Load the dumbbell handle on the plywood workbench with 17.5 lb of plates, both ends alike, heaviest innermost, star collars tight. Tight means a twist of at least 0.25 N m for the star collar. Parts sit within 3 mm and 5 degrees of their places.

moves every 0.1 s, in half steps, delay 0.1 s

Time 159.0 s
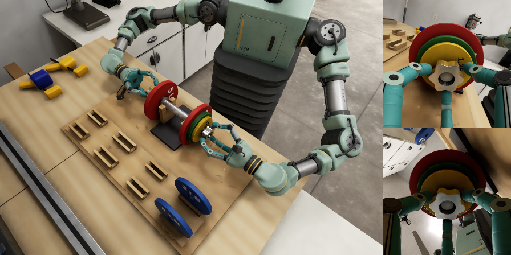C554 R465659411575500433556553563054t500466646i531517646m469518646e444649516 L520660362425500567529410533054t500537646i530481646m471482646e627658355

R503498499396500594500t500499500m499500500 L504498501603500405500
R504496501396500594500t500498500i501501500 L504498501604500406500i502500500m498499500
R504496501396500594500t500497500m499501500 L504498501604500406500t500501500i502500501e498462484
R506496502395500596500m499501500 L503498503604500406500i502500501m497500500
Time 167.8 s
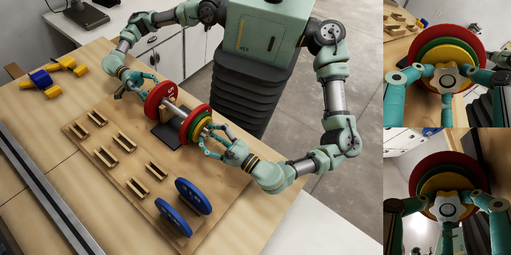C554 R467659409575500433558550564045t500470646i527515646m473516646e445651515 L518659364425500566530411534045t500531646i526485646m474484646e626659356

L508498501463502533500
L508498501490500509500
Ri466484481
L508498501500500500500
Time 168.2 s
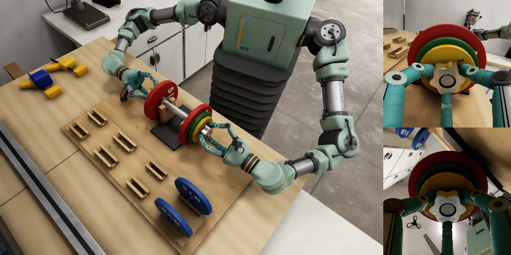C554 R467659409574500433565522573045t500470646i527515646m473516646e443647515 L518659364425500567547430553045t500531646i526485646m474484646e625661357

Rt500520491i473488487m525484487 Lt500479492i475516487m525516487
R501496507t500507498i490495497m509494497 L509498499t500493498i491506497m509506497
Rt500499500i501500500m499500500 L511498500t500501500i501500500m499500500
Rt500498500i502501500m499501500 Lt500502500i501499500m498499500
R501496507493500506500t500498500i503502500m498502500 L509498499507500494500t500503500i502499500m497499500
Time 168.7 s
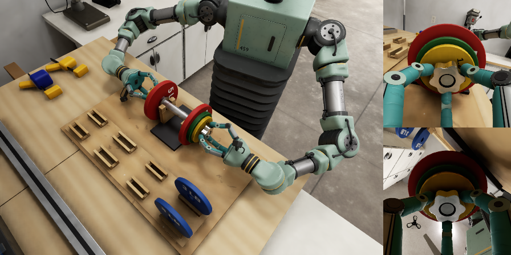C554 R467659409574500433565522573049t500468647i529515646m472516646e443647515 L518659364425500567547430553049t500533646i528483646m473483647e625661357

R502496505464500531500t500497500i503502500m497502500 L506496500537500467500t500503500i502499500m497499500
R503496503432500563500 L504498501572500434500t500502500m498499500
R504496500406500585500i501501500 L504498501599500410500i500500499
R504496500398500593500t500498500 L502498501606500402500
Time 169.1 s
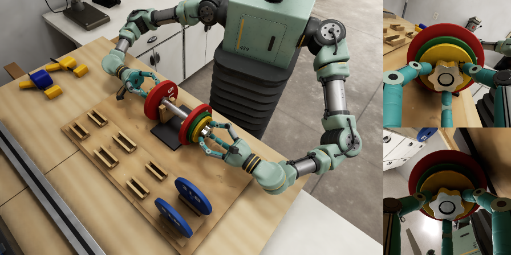C554 R467659410574500433553561559055t500465647i532517646m469518646e445651516 L519659364426500567521405524055t500535646i531482646m470482646e626659355

R504498500398500593500i500501500 L502496501609500401500e500464483
R504498501398500593500 L502496501609500401500i501499500m499499500
R504496501398500593500t500499500i501501500m499500500 L504498501609500401500t500501500m498499500
R504496501398500593500 L504498501606500402500i502499501
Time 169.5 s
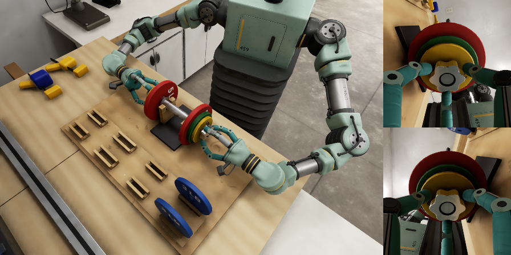C554 R467659409575500433505600505057t500463647i532518646m468518646e449661514 L518659363426500567464415460055t500536646i531482646m470481647e627652353

R504496501398500593500e521544480 L503496503606500402500t500502500m498500500e498458484
R504498501402500588500t500504500i496498500m504498500 L503496503602500407500t500497500i498502500m503503500
R504496500432500563500t500505500 L501496503572498434500t500496500i496502500
R507496499t500505500m504498500 L500498504i496502500m504503500
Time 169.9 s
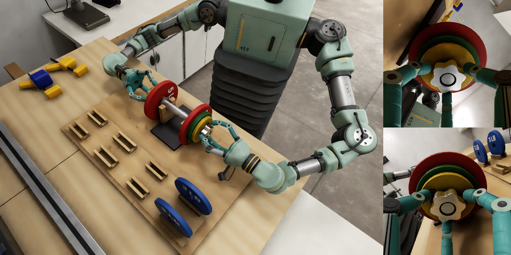C554 R467659409574500433460580455055t500464647i531518646m469518646e452667513 L518659364426500567435474428055t500535646i531482646m469482647e627647351

R507496499490498509500t500505500i496498500m504498500 L500498504508500490500t500501500i496502500m504503500
R506496500504498495500t500505500i496498500m500501500 L503498503494500504500i496502500m504502500
R504498501534500468500t500505498i494497498m506497498 L503498503463502533500i496502500m500499500
R504498501570500440500t500515494i481489492m520488492 L504498501428500566500t500494499i494504498m507504498
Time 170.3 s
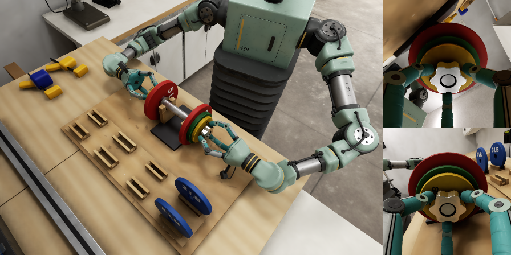C554 R467659409575500434456574449049t500469647i528516647m471517647e453669511 L518659364425501567434484427050t500535646i527484647m472484647e627645350

R504498501594500417500t500524489i469483483m532480483 L502498501401500590500t500482495i481512491m520512491
R504498501601500409500t500527487i465482480m533479480 L502496501394500598500t500473489i470519482m532518482e494540515
R504496501602500407500 L502496501391500599500t500472488i468520480m533519480
R503496503604500406500t500526488m532480481 L504496501391502599500
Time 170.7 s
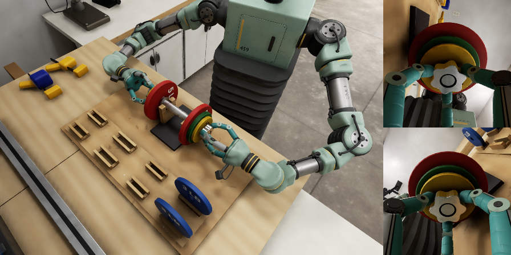C554 R467659409575500434499600499045t500470646i528514646m474516646e450663513 L518660364425501567460420456045t500532646i525484646m475485646e627652352

R503496503604500406500 L506496502391500599500
R503496503604500408500i466484481 L506496502393502599500e490530513
R503498503602500407500 L506496502393500601500
R502496505598500412500 L506496502397502595500
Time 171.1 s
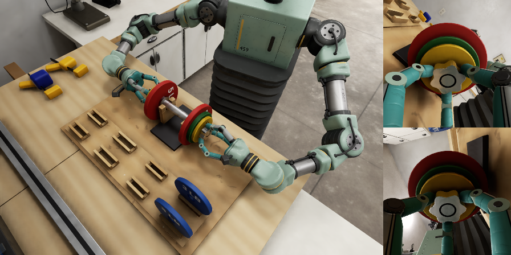C554 R467659408575500434554559560045t500470646i528514646m474516646e445652515 L517660364425500567523406526045t500532646i525483646m475484646e626659355

R502496505568500439500 L507496503428500566500
R502496505536500469500 L508496501463500533500
hold
hold
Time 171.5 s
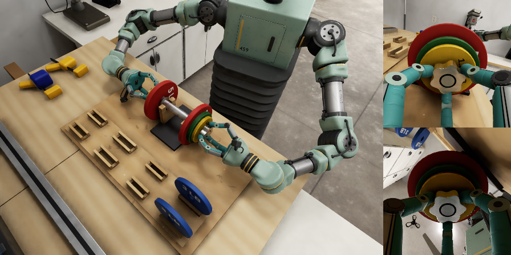C554 R467659408575500434565522573045t500470646i528514646m473516646e443648515 L517660364425500566547430554045t500532646i525483646m475484646e625662357

Ri465485481m532479481
Re497494497
Re493484495
Re490474494
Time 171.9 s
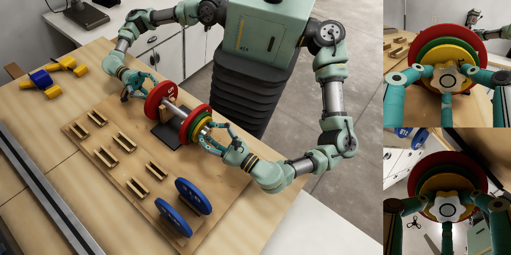C554 R467659408575500434565521573045t500470646i527515646m473516646e443648515 L517660364425500566547430554045t500532646i525483646m475484646e625662357

Re490474494
Re490474494
Re490476492
hold
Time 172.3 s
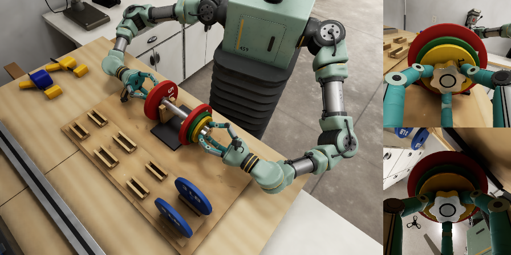C554 R467659408575500434565521573045t500470646i527515646m473515646e441643514 L517660364425500566547430554045t500532646i525483646m475484646e625662357

hold
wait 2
R501494507t500514495i481491492m518489492 L510496502t500486495i483512492m517510492
Rt500501500i499500500m501500500 L511496500t500501500i499500500m501500500
R501494509t500498500i501501500m499501500 Lt500502500i501499500m499499500
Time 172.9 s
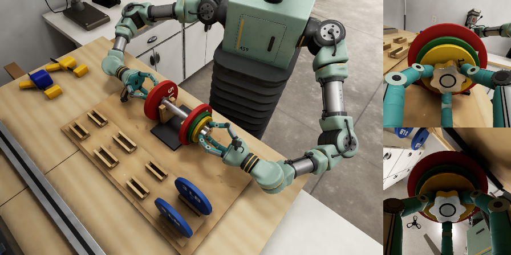C554 R467659408575500434565521573046t500470646i527515646m473516646e440640514 L517660364425500566547430554046t500532646i526483646m475484646e625662357

R501494507493500506500t500498500i502502500m498501500 L511496500507502494500t500503500i502499500m498499500
R502496505463500533500t500497500i502502500m497502500 L508496501537502467500t500503500i502499500m497499500
R504496501429500564500i502501500 L504498501572500434500
R504498501403500586500t500498499 L502498501599500410500t500501500i500500499
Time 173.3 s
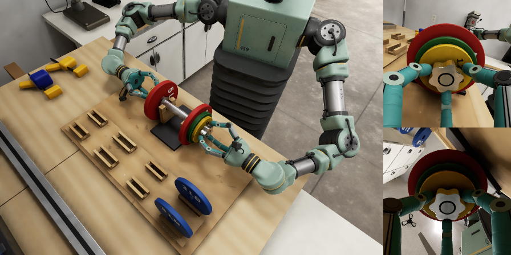C554 R467659409575500434562535570053t500466646i530517646m470517646e441640514 L518659364426500567540420545053t500536646i529481647m472482646e625661357

R502496501396500594500 L502500501608500403500t500499500e502466484
R504498501396500594500t500498500i501501500m499501500 L504498501609500401500t500499500i501500500m498499500
R504496501396500594500e514544497 L503498503609500401500
R506498502396500594500i501501500 L503496503607500401500t500501501i502500501m498499500
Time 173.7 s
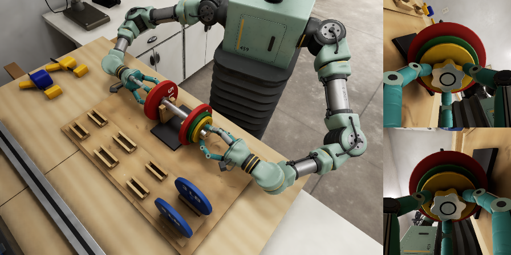C554 R467659409575500434524593527056t500464646i531518646m469518646e443646515 L518660364426500567485403483054t500536646i529481646m470482647e626656354

R504496501395500596500m499500500 L503496503606500402500t500501500i502500500
R504498501395500596500t500499500m499500500 L504496501607500401500t500501500m499500500
R504496500401500590500t500503500i496498500m503498500e520550489 L502498501602498407500t500496500i497503500m503503500
R506498500430500560500t500504500m504498500 L501498503572498434500m504503500
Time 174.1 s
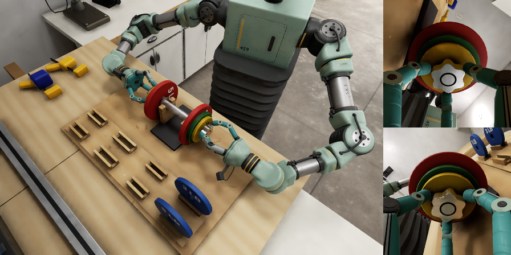C554 R467659409575500434469588465058t500463646i532518647m468518646e446654515 L518659364426500567440456434057t500536646i531481646m469481647e627649352

R507496499464500531500i496498500m504498500 L500498504m504503500
Rt500504500i496498500m504498500 L500496504510500491500t500501500i496503500m504503500
R504496500505500498500t500504500i500500501m504498500 L500498504496500505500t500499500i498501500m500501500
R504496501537500467500t500504500i501500500m499500500 L503498503463500533500t500489497i487507495m513508495e493510501
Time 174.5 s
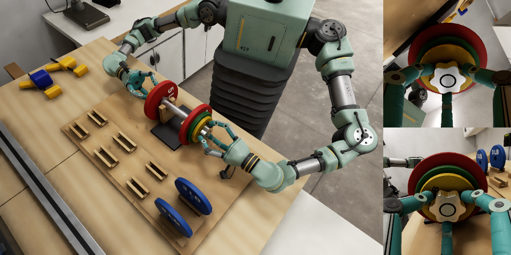C554 R467659409575500434453570446050t500468646i529517647m471517647e448659514 L518659364425500567434487426050t500534647i528484647m472483647e627646350

R504496501570500438500t500504499i493496498m507496498 L503498503428500566500t500478492i475514487m526515487
R504496501595500413500t500514495i478488491m520488492 L504496501401502590500t500471487i467520480m535519479
R504498501604500408500t500524490i466482482m532481483 L504496501394502598500i469519481
R504496501604500406500t500526488i464481479m534480480 L504496501391500599500m533518480
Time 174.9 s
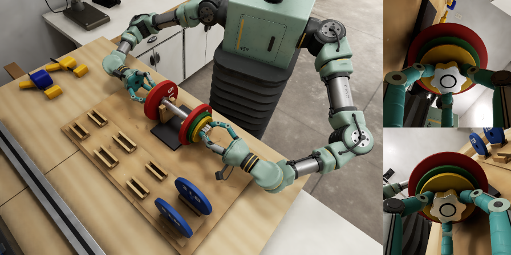C554 R468659408575500434484597482046t500470646i528515647m473516646e446654515 L517660364426500567449435443045t500532646i525485646m474485646e627650352

R504496501604500406500i465482479 L506496502391500601500t500473488e492534514
R503496503604500406500 L506496502391500601500
R503496503604500406500 L506496502391500599500
R503496503604500406500 L508498501391500599500
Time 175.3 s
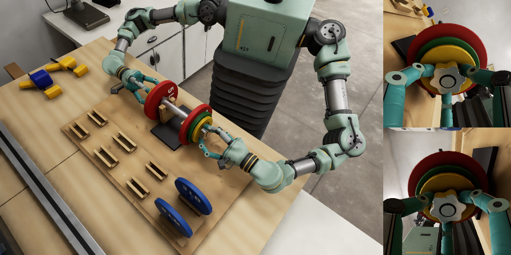C554 R468659408575500434538582543045t500470646i527515646m473516646e442646515 L517660364425500567502400502045t500532646i526485646m474484646e626656354

R502496505599500410500 L508496501398500593500
R502496505570500438500 L508498501428502566500
hold
R502496505510500491500i465484480 L508498501489502511500
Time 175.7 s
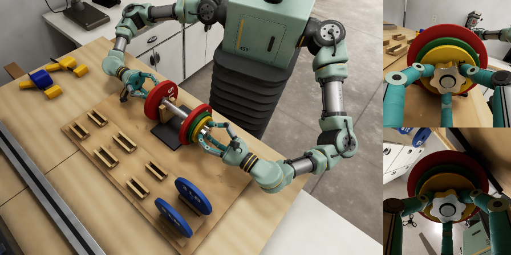C554 R468659408575500434564524573045t500470646i528514646m474516646e441641514 L517659364425500567546428552045t500532646i526485646m474484646e625662357

hold
L508498501500500500500
hold
hold
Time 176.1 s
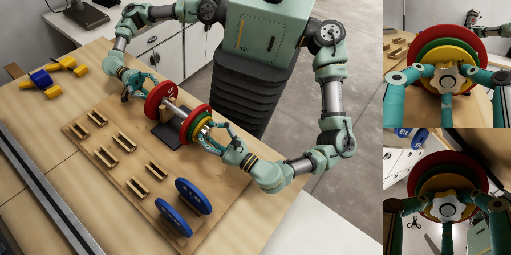C554 R468659408575500434565521573045t500470646i528515646m474516646e441641514 L517659364425500566548430554045t500532646i526485646m474484646e624662357

R501496507t500520492i472487487m525485487 L511498500t500479492i475515487m525516487
Rt500507498i490496497m509494497 Lt500493498i491505497m509506497
Rt500499500i501500500m499500500 Lt500501500i501500500m499500500
R501496507493500508500t500498500i502501500m498501500 L511498500507500494500t500502500i501499500m498499500
R501496507462500535500t500497500i502502500m497502500 L509496499538500465500t500503500i502499500m497499500
R502496505426500567500t500497500i503502500m497502500e505518498 L506496500572500434500t500503500m497499500e502472486
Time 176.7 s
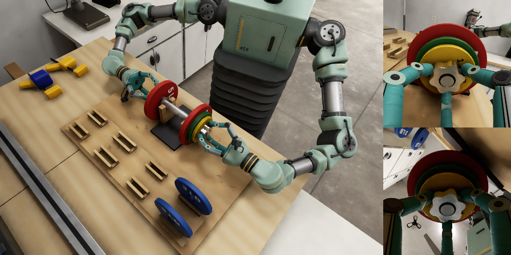C554 R467659408575500434565522573050t500467646i530515647m472516647e441640514 L517660364425500567547430553050t500534646i529483646m473483646e625662357

R504496501400500589500t500496500i503503500m496502500 L504496501599500410500t500502500m498499500
R504496500392500597500i502502500 L504498501608500403500t500500499
R504498500392500597500 L502498501608500403500t500499500i499500499
R504498501391500599500 L501498503608500403500
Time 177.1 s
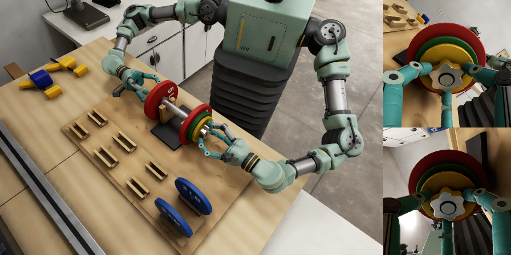C554 R467659409575500434541579546058t500463647i533518647m468518647e442644515 L518659364425500567507401508054t500536646i530483646m471482646e626658355

R504498501391500599500 L503496503606500402500i501499500m499499500e499460482
R504498501391500599500 L504498501607500401500t500501500m498499500
R504496501391500599500e521554491 L504498501609500401500t500501500
R504496501396500592500t500504500i496498500m504498500 L502498501602500407500t500497501i498502501m503503501
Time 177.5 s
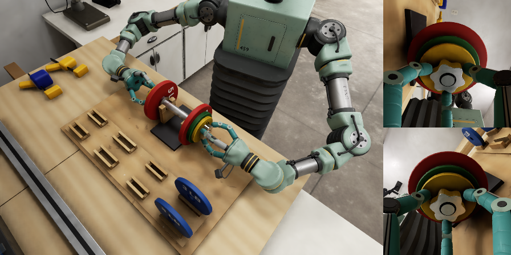C554 R467659409575500434478594476059t500463647i533518647m467518647e446655515 L518660364426500567448437443055t500536646i530482646m469481646e627650352

R504496500427500563500t500505500i495498500 L501496503571500436500i497502501
R507498499463500533500i495498500m505498500 L500496504535500467500t500496500m504503500
Rt500505500i495497500m504498500 Lt500501500i495503500m505503500
Rt500505500i495497500m505498500 Li495503500m501501500
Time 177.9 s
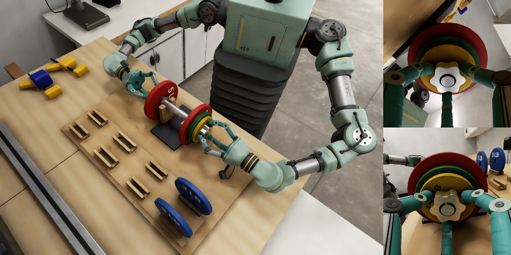C554 R468659408575500433449565443051t500467646i529517647m471517647e448660514 L517659364426500567434485427050t500534647i528484647m472483647e626646351

Rt500501500i499499500m501500500 Lt500494498i493504497m507505497
Rt500510497i486492495m514492495 Lt500481494i481511491m520512491
Rt500520491i473484486m527484486 Lt500472489i469517482m532518482
R504496500507500494500t500528487i465479478m535479479 L504498501495500507500t500470487i466519479m535520479
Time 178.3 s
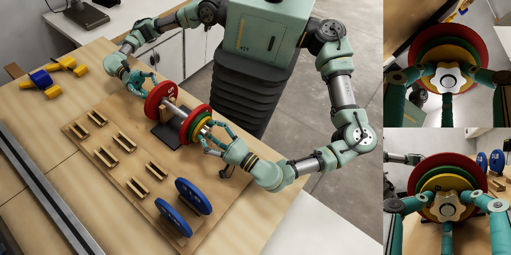C554 R468659408575500433449564443048t500469647i528516647m472517647e448660514 L517659365426501567434486426047t500533646i526485646m473485647e626646350

R504496501537500467500i466480479 L504498501466500532500
R504496501571500436500t500526488m533480480 L504498501434500562500e495522507
R504496501598500412500i466481480 L504496501408500584500t500472488i468520480m534519479
R504496501605500404500e475446498 L506496502401500590500
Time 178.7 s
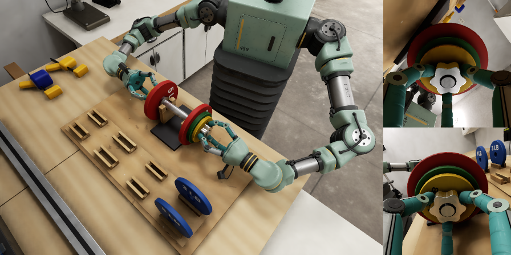C554 R468659408575500433466586462045t500470646i527515646m473516646e446655515 L517660365426500567440455434045t500532646i525484646m474485646e626649351

R503496503608500403500 L506496500399500591500
R503496503605500404500 L506496500401500590500
R503496503588500419500i465483480 L506496500415502578500
R503496503568500439500 L506496500435500560500
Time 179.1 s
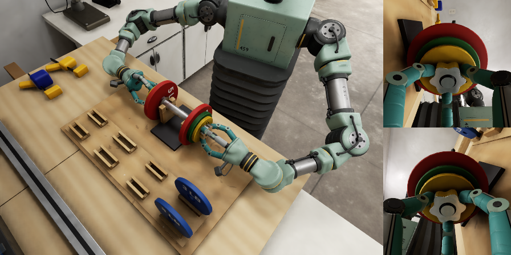C554 R468659408575500433515597517045t500470646i528514646m474517646e443647515 L517660365425501567475407472045t500532646i525485646m474484646e626654353

R503496503540500464500i462487479m529477481 L506496500462500535500
L506496500483500517500
R503498503505500493500i461488480m528475482 Li469522480m536517479
hold
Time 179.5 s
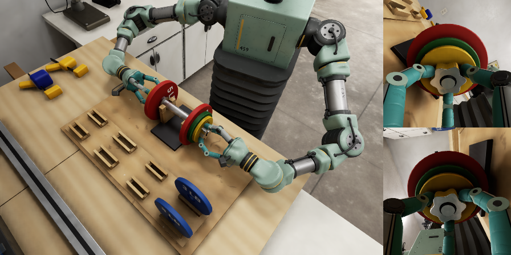C554 R468659408575501434540580546045t500470646i529512646m476518646e442644515 L517660365425500566501400501045t500532646i524484646m472486646e626658355

hold
R503496503507500494500 L506496500496500505500
R503496503511500489500i462488480m529475481 L506496500490500509500i470522480m537516479
R503496503511500489500
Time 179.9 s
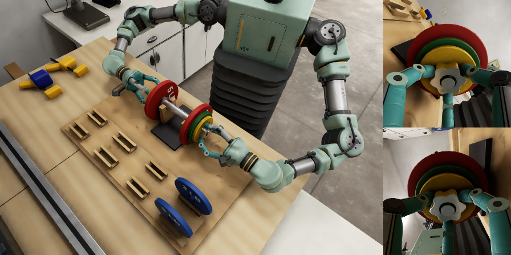C554 R468659408575500434541579546045t500470646i528513646m475517646e442644514 L517660365425500567502400502045t500532646i524484646m472486646e626658355

hold
Ri461489480m528474481 Li471523480m537514479
hold
hold
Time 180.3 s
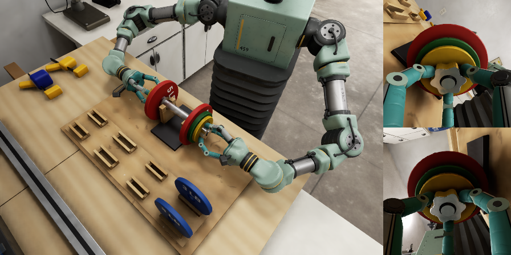C554 R468659408575500434544575550045t500470646i528513646m475517646e442644514 L517660365425500566504400506045t500532646i524484646m472486646e626658355

Ri461490479m528473480 L506496500493500506500
L506496500492500510500
Li471524480m538513479
hold
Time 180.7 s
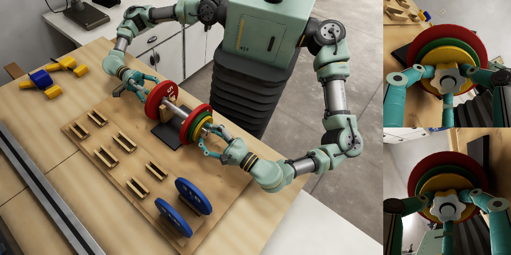C554 R468659408575501434543575550045t500470646i528513646m475517646e442644514 L517659365425500566507401508045t500531646i524483646m472486646e626658355

Ri460491479m527472480
hold
Lt500472487i472525480m539512479
Rt500520492i468489485m524481487 Lt500479491i478520487m529513486
R502496505t500507498i489497497m508492497 Lt500493498i492507497m511503497
R500496506t500499500i501500500m499500500 L507498499t500501500i500499500m499500500
